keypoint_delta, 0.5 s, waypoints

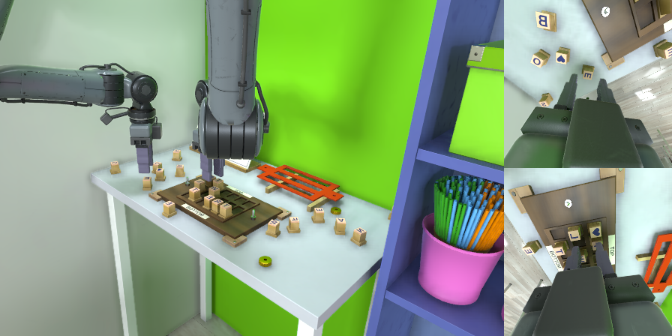R -84 424 924, 0 100 1, 67 0 74, 30. L -267 424 963, 0 100 0, 7 0 -100, 40. Base. Camera 495, 2 40 92, 100 -4 0

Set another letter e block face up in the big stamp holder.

R405508404494500491503500509 L500500500 B500500500
